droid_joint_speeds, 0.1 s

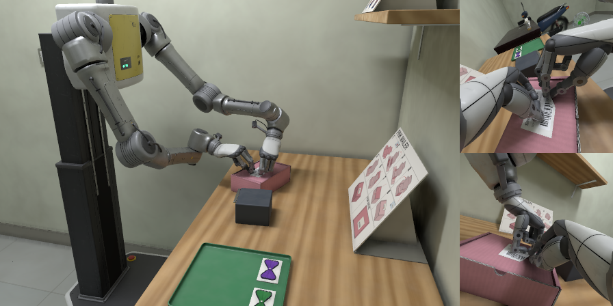R joints 26 9 -78 76 -45 -87 125, 567 24 886, 61 3 -79, 71 -46 54, 0, tips 17 43 134, 26 55 135, 7 56 135, -11 47 60. L joints 37 11 -29 67 67 -79 -51, 606 30 866, -23 -7 -97, -11 99 -5, 0, tips 19 -43 117, 20 -61 119, 7 -47 73, -11 -44 65. Torso joints 901. Base. Camera 764 -1250 1430, -20 92 -35, 98 21 -1

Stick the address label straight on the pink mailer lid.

[0.01, 0.01, 0.01, 0.02, 0.01, 0.00, -0.01, 1.00, 0.025, -0.075, 0.034, 0.011, 0.042, 0.015, 0.004, 0.032, 0.022, 0.000, 0.000, 0.000, 0.00, 0.00, 0.00, 0.00, 0.00, 0.00, 0.00, 0.97, 0.000, 0.016, 0.006, -0.001, -0.020, 0.011, 0.000, 0.000, -0.010, 0.000, 0.000, 0.000, 0.000, 0.000, 0.000, 0.00]
